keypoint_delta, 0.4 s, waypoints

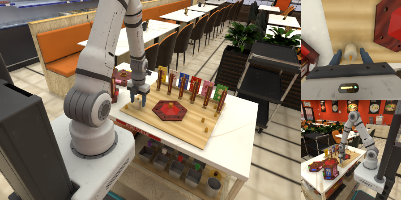R -33 586 796, 0 100 1, 87 0 -49, 58. Base. Camera 1528, 3 58 81, 100 -6 0

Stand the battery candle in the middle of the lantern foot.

R499500501530500484474499515 B500500500
